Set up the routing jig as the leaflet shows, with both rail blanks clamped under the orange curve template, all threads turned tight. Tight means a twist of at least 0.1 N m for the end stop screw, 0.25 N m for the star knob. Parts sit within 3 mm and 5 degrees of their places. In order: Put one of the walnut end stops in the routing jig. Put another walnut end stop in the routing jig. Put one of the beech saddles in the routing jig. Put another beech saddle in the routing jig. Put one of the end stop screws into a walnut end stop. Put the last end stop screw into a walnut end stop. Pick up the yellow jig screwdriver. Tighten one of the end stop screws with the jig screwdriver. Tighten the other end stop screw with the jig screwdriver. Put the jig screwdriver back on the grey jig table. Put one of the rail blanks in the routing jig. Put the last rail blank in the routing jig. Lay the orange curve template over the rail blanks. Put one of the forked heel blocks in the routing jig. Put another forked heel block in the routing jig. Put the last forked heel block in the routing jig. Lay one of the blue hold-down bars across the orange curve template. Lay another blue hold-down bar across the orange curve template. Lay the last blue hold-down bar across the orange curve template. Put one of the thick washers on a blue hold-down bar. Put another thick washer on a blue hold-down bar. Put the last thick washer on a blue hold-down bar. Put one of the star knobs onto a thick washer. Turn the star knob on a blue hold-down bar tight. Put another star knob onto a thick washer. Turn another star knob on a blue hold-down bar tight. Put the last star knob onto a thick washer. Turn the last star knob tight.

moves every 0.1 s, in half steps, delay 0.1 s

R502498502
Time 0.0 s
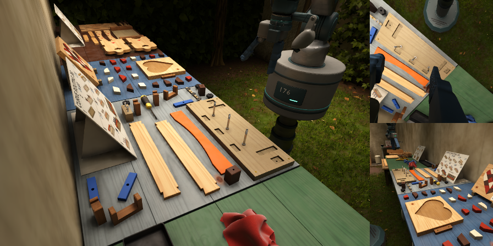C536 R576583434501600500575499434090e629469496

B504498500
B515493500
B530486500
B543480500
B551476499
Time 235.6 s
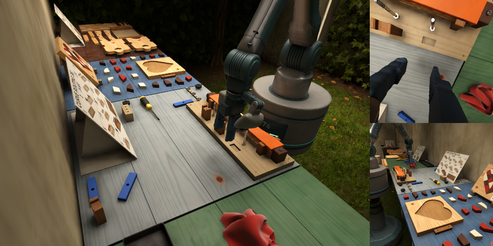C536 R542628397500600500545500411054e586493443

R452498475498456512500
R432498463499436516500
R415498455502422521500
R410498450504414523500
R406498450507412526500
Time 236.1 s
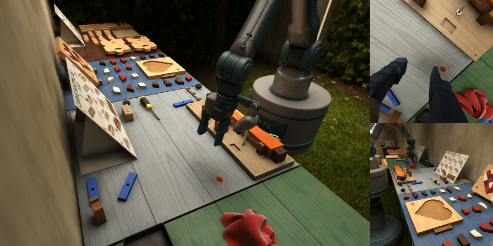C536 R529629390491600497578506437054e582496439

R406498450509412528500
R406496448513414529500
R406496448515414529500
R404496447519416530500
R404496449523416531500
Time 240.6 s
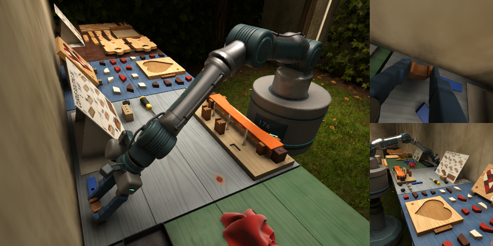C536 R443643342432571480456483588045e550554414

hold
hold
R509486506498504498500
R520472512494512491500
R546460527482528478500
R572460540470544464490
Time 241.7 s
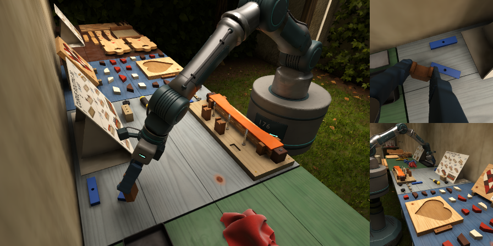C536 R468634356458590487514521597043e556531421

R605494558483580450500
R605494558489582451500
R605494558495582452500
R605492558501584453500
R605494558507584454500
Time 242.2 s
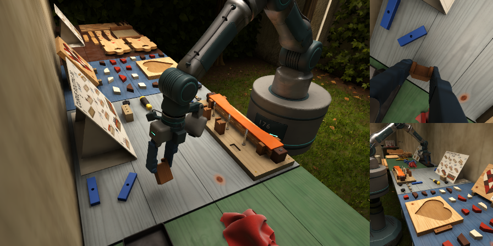C536 R494633370491599494580511560043e561519427

R605492558512584456500
R605492558518584457500
R605490558524584458500
R605492558530582461500
R603492558536580462500
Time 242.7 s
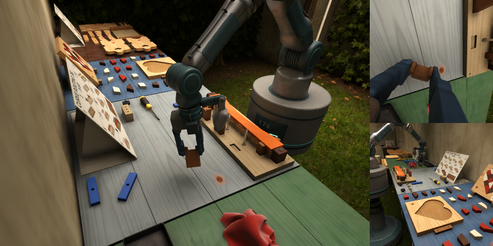C536 R519632385525597502596475490043e563513432

R603490558542578463500
R603492558547576464500
R603492556551572467500
R598494553553566469500
R588496549550556473500
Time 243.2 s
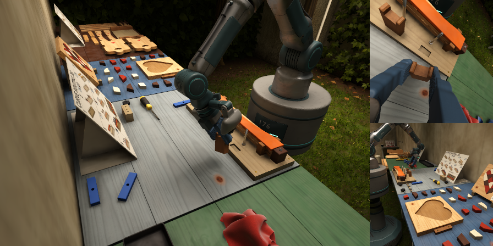C536 R545630398556582509558469425043e563511435

R566500537540540481500
R542504524527526487500
R522502512514514492500
hold
hold
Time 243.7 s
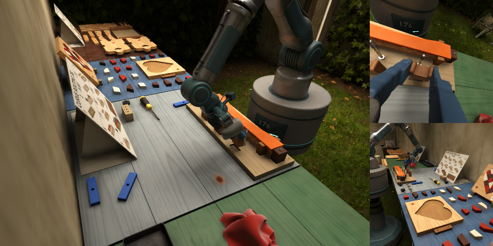C536 R557631405569571512531485406043e561512435

hold
R502488500504496503500
R502480502507494505500
R504482503512490510500
R506492503516488511500
R504502503517486509500
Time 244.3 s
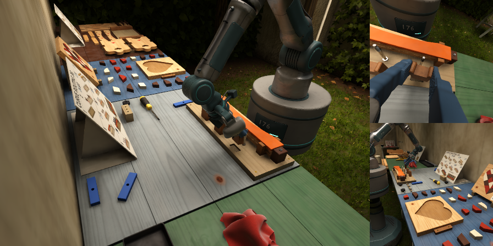C536 R557629406566573517535490407043e564511434

R503506505517486509500
R501514504515488509500
R504518503511490508500
R502514502
R502504502502498502500
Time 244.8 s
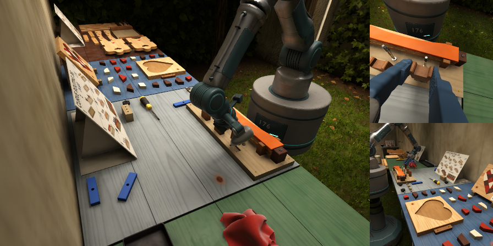C536 R557631406558574534545505411043e566513428

hold
hold
hold
R502512500500500498500
R502526500501500496500
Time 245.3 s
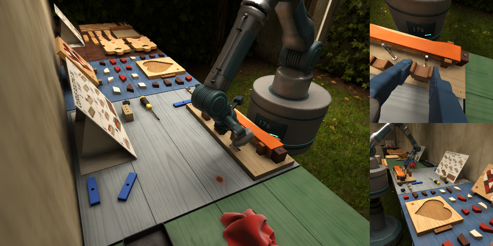C536 R557632406557574535546506412043e566513428

R502530500
R500524500
R502518500
R502516500
hold
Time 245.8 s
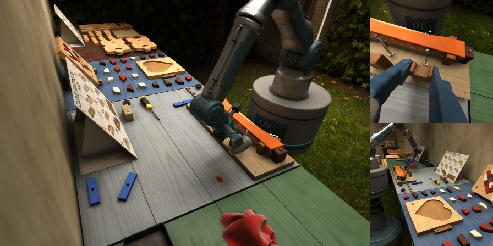C536 R557639406558573536546506412043e563518425

hold
R502506502
hold
hold
R502498500500500500500
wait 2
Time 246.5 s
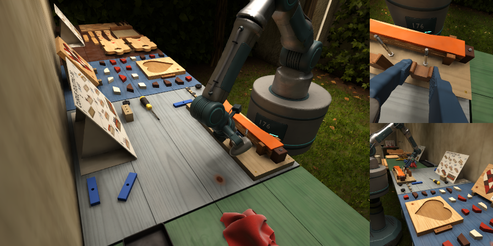C536 R557639406558573537546508412043e563519424

hold
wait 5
R502498500500500500511
hold
hold
R502498502
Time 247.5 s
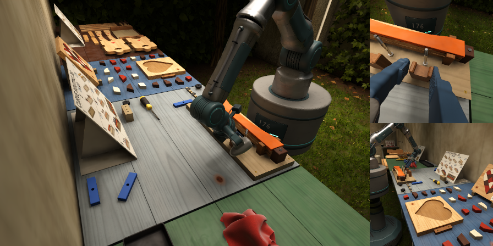C536 R557639406558573537546508412054e564518424

hold
hold
hold
R502498498498500500500
R502498498496500499500
R502498498
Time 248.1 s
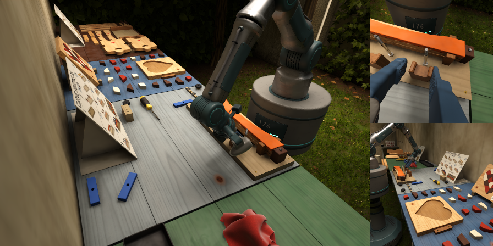C536 R558639406558573536546507412054e564518424

hold
hold
R502498500500500500460
R502498500500500500460
R502498502500500500460
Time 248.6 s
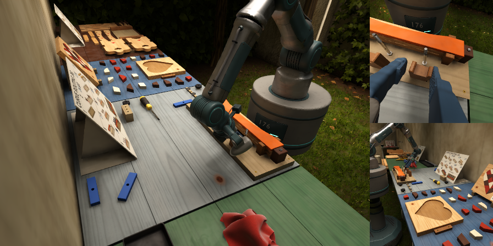C536 R558639405558573535546506411054e564518425

R502498502500500500460
R502498502500500500490
R502498500500500500490
R502498500500500500490
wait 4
R502490502496500497500
R502482502491502496500
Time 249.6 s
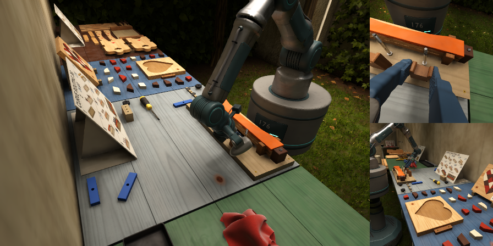C536 R558639405558573535546506411043e563518424

R501478504485502491500
R499482504481502490500
R499488504485502491500
hold
hold
